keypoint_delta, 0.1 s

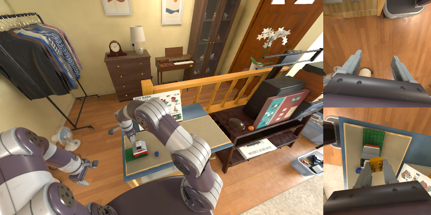R -198 633 376, 0 100 1, -62 0 79, 30. L -424 721 184, 0 100 -1, 3 -1 -100, 76. Base. Camera 821, 0 69 73, 100 0 0

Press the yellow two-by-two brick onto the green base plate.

R451530492486500503509500495 L500500500500500500500500500 B500500500
